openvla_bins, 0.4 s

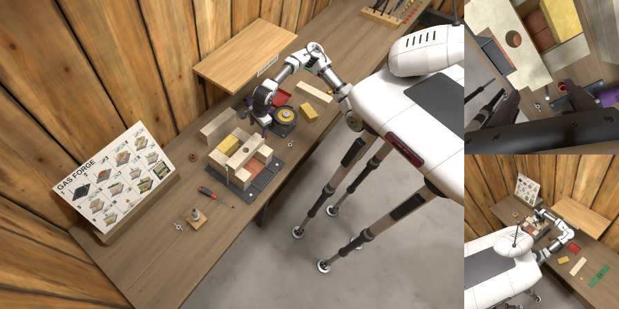R 122 -119 1284, 0 53 85, -56 -70 44, 80. Base. Camera 1252, -1 -53 -85

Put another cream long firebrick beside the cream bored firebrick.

171 77 157 128 148 163 185 128 128 128
